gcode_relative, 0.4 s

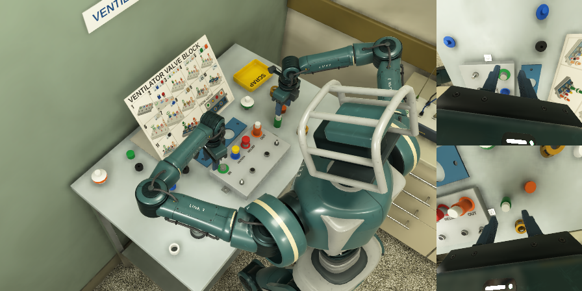R 467 -224 107, 1 0 -100, 24 -97 0, 52. L 425 140 114, 0 5 -100, 100 0 0, 39. Base. Camera -213 564 1299, 47 -33 -82, -59 -81 -1

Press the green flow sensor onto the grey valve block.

T1 G91 G1 X2.9 Y7.0 Z-9.8 A-0.2 B-0.1 C0.3 S52.4
T2 G91 G1 X11.0 Y86.2 Z11.7 A-1.3 B-0.3 C3.6 S38.8
